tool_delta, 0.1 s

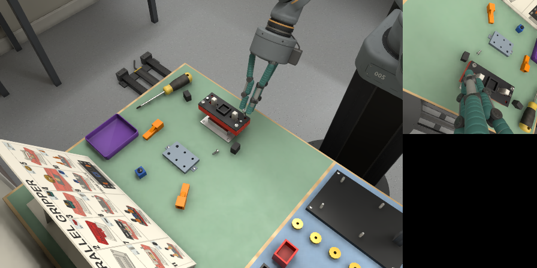R 100 703 576, -32 83 -46, -74 -52 -42, 14. Base. Camera 809, -3 82 57, 100 3 0

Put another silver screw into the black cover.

R495497501497508468497 B500500500
